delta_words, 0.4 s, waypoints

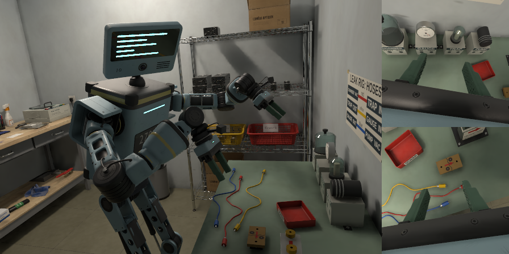R 72 397 878, 44 87 -21, -40 -3 -92, 60. L 359 302 1216, 64 67 -38, -49 -2 -87, 66. Base. Camera 1473, -2 26 97, 100 9 0

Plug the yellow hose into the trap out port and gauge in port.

R right 15 down 24 near 12 cw 18 tipleft 1 close 1 L right 11 down 43 away 37 tipaway 2 ccw 17 tipleft 4 close 4
